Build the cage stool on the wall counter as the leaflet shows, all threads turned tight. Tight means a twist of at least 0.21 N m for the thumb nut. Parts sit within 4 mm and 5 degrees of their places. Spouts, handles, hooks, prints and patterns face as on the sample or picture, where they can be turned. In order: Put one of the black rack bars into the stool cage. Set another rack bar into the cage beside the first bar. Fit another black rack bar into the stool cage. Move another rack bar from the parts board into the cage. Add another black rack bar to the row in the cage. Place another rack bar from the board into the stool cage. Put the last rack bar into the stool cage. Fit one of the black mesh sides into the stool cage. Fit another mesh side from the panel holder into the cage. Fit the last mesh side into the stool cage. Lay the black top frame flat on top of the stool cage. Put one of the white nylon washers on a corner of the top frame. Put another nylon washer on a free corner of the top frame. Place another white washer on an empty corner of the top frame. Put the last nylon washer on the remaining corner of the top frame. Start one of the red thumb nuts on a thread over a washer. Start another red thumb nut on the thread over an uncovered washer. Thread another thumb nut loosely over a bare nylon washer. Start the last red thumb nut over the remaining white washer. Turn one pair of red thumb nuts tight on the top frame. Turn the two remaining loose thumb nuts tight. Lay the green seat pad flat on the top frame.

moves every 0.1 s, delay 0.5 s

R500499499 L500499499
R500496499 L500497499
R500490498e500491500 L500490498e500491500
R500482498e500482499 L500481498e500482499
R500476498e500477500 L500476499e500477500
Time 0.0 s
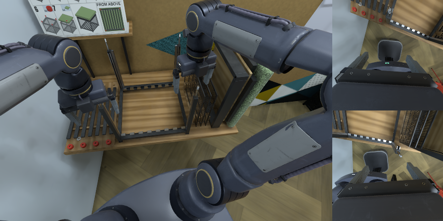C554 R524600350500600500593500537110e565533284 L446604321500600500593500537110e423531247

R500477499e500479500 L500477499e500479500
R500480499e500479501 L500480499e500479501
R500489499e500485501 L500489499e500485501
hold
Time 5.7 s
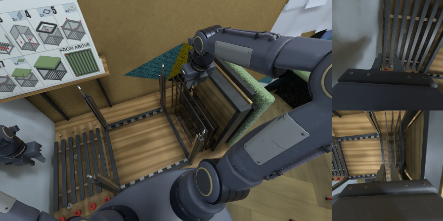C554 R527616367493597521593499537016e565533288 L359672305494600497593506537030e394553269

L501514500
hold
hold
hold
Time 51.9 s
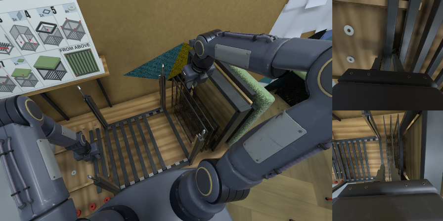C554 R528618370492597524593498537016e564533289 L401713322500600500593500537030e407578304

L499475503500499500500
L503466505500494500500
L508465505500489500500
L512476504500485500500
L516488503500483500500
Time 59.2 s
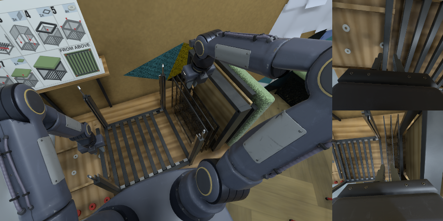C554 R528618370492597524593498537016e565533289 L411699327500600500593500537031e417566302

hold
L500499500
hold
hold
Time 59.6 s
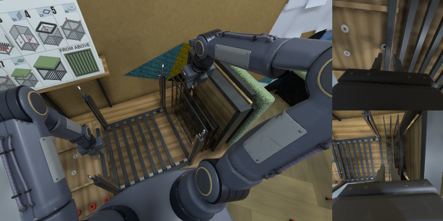C554 R528618370492597524593498537016e564533289 L410702326500600500593500537031e416569303

hold
L501510499
L501521499
L501525499
L500522499
L500513499
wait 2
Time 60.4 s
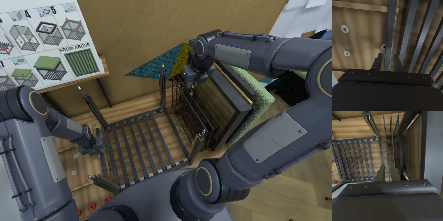C554 R528618370492597524593498537016e564533289 L410704326500600500593500537031e416570304

hold
L500500499500500500479
hold
hold
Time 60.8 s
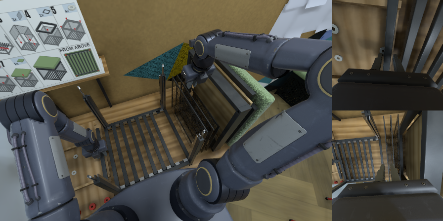C554 R528618370492597524593498537016e564533289 L410713326500600500593500537031e415578308

hold
hold
hold
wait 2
L499487501
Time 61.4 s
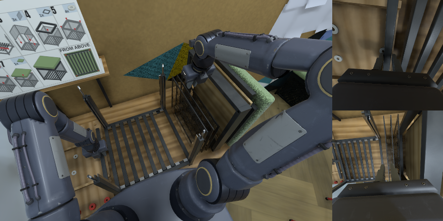C554 R528618370492597524593498537016e564533289 L410713326500600500593500537021e415578308

L499475502500499500500
L500467503500495500500
L501466503500490500500
L502474501500485500500
L505487499500483500500
L512494497500482500500
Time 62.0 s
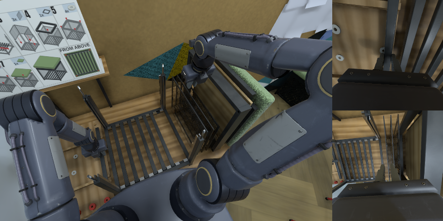C554 R528618370492597524593498537016e565533289 L410710327500600500593500538020e415577307

L520496495500483500500
L534497493500487500500
L547498492500492500500
L552498496
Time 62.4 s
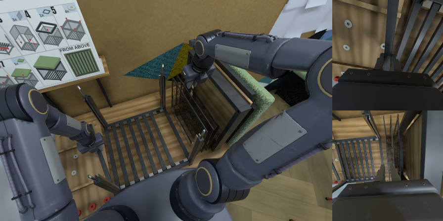C554 R528618370492597524593498537016e564533289 L410698328500600500585500553020e418566303

L555500501499502499500
L553501508499505499500
L552502514499507499500
L550502519499508498500
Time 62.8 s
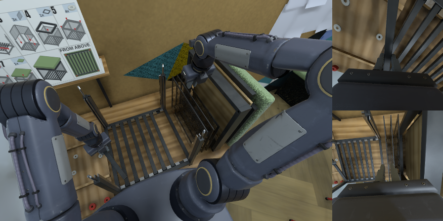C554 R528618370492597524593498537016e564533289 L422697326500600500571500570020e427564304

L548502522499508498500
L547502523499508499500
L547502522499509499500
L548502522499509499500
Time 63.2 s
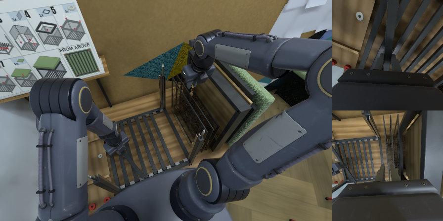C554 R528618370492597524593498537016e564533289 L444697327500600499573501568020e445563306

L549502524499509498500
L548502524499508498500
L548502523499508499500
L547502522499508499500
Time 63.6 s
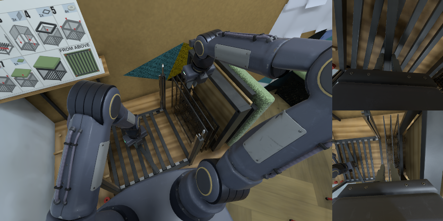C554 R528618370492597524593498537016e564533289 L465699337501600497581501559020e460568307

L543502520499508499500
L534501516500507499500
L524500511500505499500
L512499506
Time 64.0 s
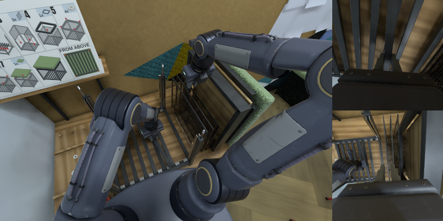C554 R528618370492597524593498537016e564533289 L486700347503600494588500548020e471575308

hold
hold
hold
L499499499
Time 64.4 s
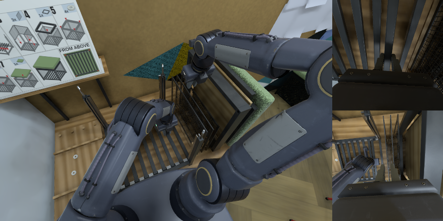C554 R528618370492597524593498537016e564533289 L503701355503600492593501538020e480586309

hold
hold
L499499499
hold
L499499499
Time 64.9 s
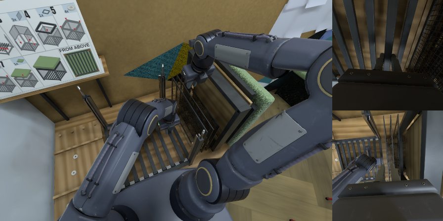C554 R528618370492597524593498537016e564533289 L505701356503600492593500537020e481588309

hold
L499500499
L499508499
L498516500
L497517502502500500500
L497513504504500501500
L498511503506500502500
L499509500506499503500
L500505499
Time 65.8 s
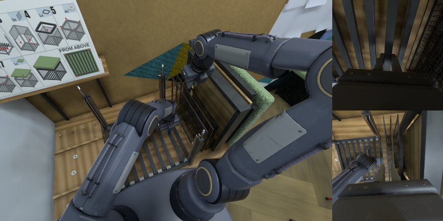C554 R528618370492597524593498537016e564533289 L505704356503600492593500537020e481589309

L499501499501500500500
hold
hold
L500499499500500500510
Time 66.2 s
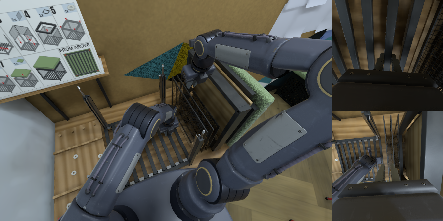C554 R528618370492597524593498537016e564533289 L504710358501600498593500537021e482594310

L500500499
hold
L499498498
L499488498
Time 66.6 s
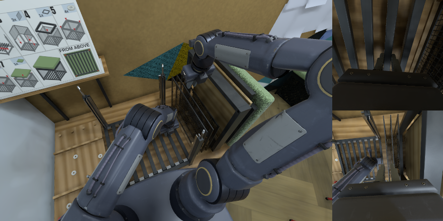C554 R528618370492597524593498537016e564533289 L504711358500600500593500537020e484594309

L499475499
L496461497
L490453494
L481450490
L473454486
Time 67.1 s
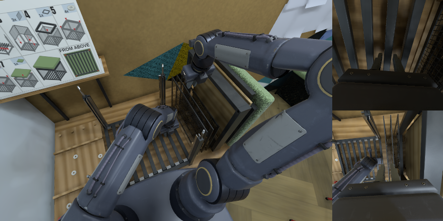C554 R528618370492597524593498537016e564533289 L504711358500600500593500537031e484594309

L467457484
L464459482
L462461481
L463462481
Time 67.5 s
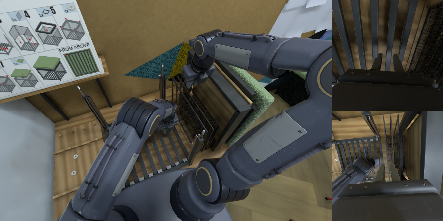C554 R528618370492597524593498537016e564533289 L502697357501600500593499537031e482581306

L462463482
L461463481
L462464480
L461465481
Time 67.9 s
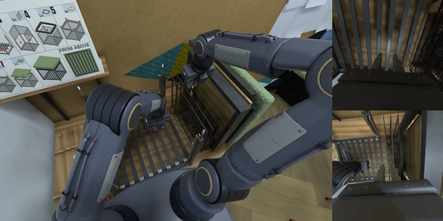C554 R528618370492597524593498537016e564533289 L489678351501600501593499537031e472562299

L460467481
L458467480
L458468479
L457469479
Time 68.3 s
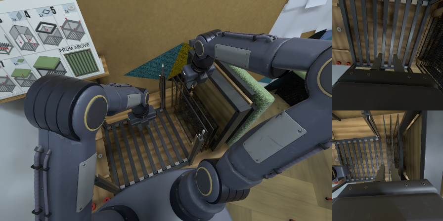C554 R528618370492597524593498537016e564533289 L473662343501600500593499538031e460548289

R500502499 L456471478500500501500
R499506499 L456473478
R500510499 L455474478
R500512499 L454474478
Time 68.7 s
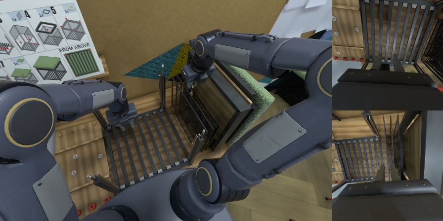C554 R528618370492597524593498537016e564533289 L456648335501600500593499537031e447537276

R500514499 L454475478
R500516499 L455476478
R500519499 L454477478
R500519499 L454476478
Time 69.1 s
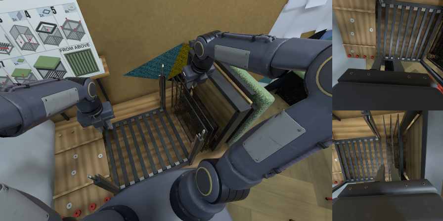C554 R528619370492597524593498537016e564533290 L437635327500600501593500537031e435532262

R499518499 L454476477
R499516499 L455477478
R500514499 L456478479
R501511499 L460479480
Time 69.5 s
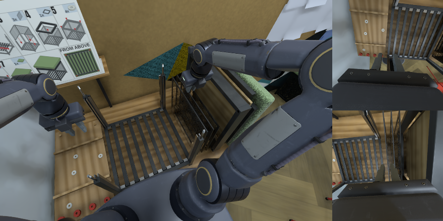C554 R528626370492597524593498537016e564534293 L418625318500600501593500537031e426530248

R501508500 L468483483
R500506499 L477488488
R500503499 L488493494
hold
